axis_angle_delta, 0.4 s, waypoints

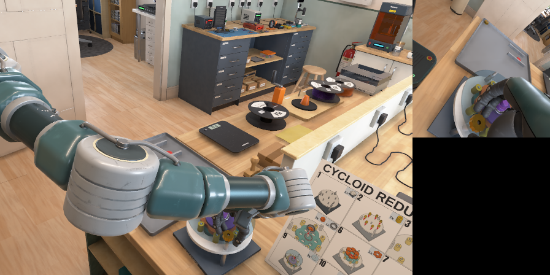R 380 -512 122, 0 0 -100, 8 100 0, 31, tips 15 23 124, 24 69 125, 6 69 125, -10 41 60, -22 40 55. Base. Camera -47 -775 659, 65 56 -51, 70 -70 12

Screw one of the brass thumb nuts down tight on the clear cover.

position: 0.1 -0.1 0.1; rotation: 0.00 0.00 1.00 51.7; gripper: 3.1; thumb: 0.0 0.0 0.0; index: 0.0 0.1 0.0; middle: 0.0 0.0 0.0; ring: 0.0 -0.1 0.6; little: 0.1 -0.2 0.4
